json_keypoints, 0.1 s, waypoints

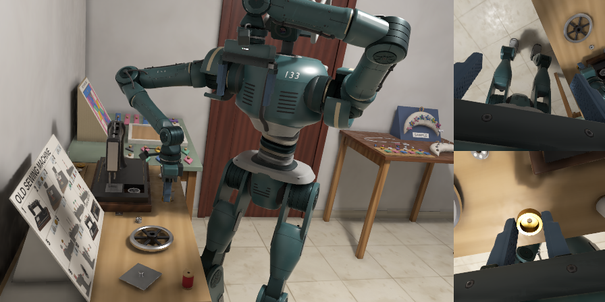R 268 -246 74, 1 0 -100, -76 -65 -1, 31. L 414 44 486, 0 0 -100, 0 -100 0, 110. Base. Camera 1227 407 641, -86 -41 -32, -46 88 13
{"right": {"points": [266.1, -246.1, 193.6, 286.9, -229.3, 73.9, 248.3, -262.0, 73.3]}, "left": {"points": [414.5, 44.2, 605.9, 414.5, -20.8, 486.0, 414.5, 109.2, 485.9]}, "base": [0.0, 0.0, 0.000]}

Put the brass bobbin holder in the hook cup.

{"right": {"points": [273.0, -302.6, 210.5, 289.5, -289.5, 90.7, 259.4, -315.4, 90.4]}, "left": {"points": [414.5, 44.3, 605.0, 414.5, -20.7, 485.0, 414.5, 109.3, 485.0]}, "base": [0.1, 0.0, 0.000]}
